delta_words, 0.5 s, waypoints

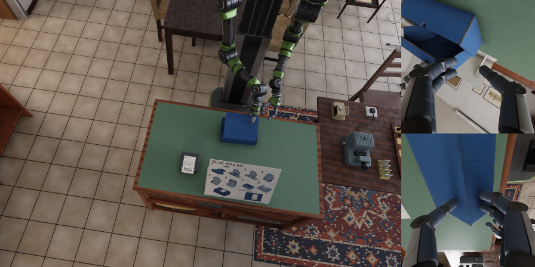R 424 1628 887, 0 100 -4, 12 3 99, 39, tips 0 -28 146, 12 28 146, -12 27 146. L 545 1686 944, -54 33 -78, 83 40 -40, 39, tips 0 28 145, 12 -27 147, -12 -28 146. Base. Camera 1797, 5 90 43, 100 -5 0

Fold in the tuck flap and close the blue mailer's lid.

R down 1 near 2 tipaway 0 close 2t500500500i500500500m500497499 L left 20 down 21 near 61 tipaway 14 cw 1 tipright 3 open 1t500500500i500500500m500500500 B500500500
